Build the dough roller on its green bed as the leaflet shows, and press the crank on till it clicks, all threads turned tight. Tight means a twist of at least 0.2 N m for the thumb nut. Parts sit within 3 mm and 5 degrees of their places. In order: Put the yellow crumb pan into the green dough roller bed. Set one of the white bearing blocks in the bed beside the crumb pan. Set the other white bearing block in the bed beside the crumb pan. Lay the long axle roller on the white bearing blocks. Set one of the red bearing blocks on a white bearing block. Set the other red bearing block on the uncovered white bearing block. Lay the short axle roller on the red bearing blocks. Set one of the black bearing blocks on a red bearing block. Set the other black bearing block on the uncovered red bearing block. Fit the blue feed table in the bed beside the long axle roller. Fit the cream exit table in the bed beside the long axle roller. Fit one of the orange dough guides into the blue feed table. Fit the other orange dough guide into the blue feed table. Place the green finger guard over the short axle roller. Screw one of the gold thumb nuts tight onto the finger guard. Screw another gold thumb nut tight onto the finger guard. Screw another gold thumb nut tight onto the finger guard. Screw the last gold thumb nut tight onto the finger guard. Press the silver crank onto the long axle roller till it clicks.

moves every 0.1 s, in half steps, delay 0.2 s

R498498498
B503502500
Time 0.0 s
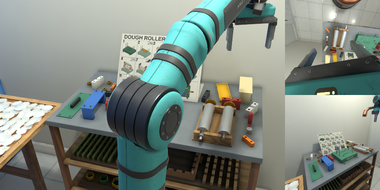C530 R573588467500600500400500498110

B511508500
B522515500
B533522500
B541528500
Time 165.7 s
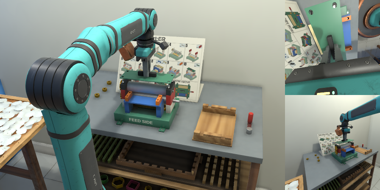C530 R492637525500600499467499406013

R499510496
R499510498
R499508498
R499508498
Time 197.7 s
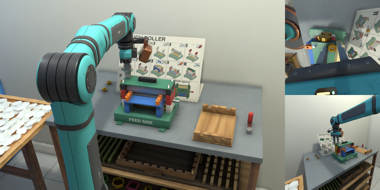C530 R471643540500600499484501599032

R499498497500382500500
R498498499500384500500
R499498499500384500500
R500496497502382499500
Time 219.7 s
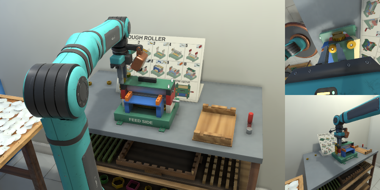C530 R466643526500600500560500580024

R503498497500622500500
R502498497500606500500
R502498496500566500500
hold
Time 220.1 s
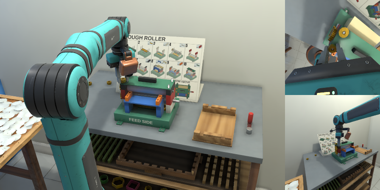C530 R466643527500600500597500526024

R500498498500506500500
hold
hold
R502498498500500500510
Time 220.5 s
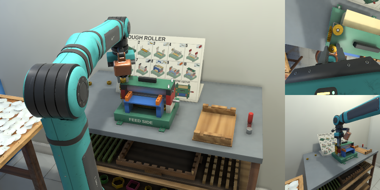C530 R466643527500600500599500513024

R502498498500500500508
hold
hold
R498498498500482500500
R498498498500442500500
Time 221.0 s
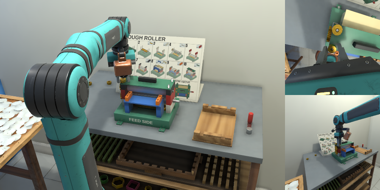C530 R467643527500600500599500513032

R498498498500404500500
R499498498500382500500
R499496497500378500500
R500496497501378498500
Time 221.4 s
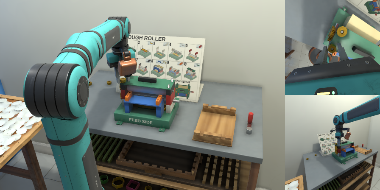C530 R466643526500600500586500552032

R500498497501378499500
R501498497500376500500
R499498498500376500500
R500498498500378500500
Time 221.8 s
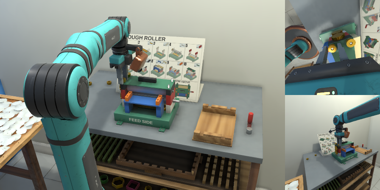C530 R466643526500600500523500597032

R498498498502378500500
R501498498500378500500
R501498498500376500500
R500498497500376500500
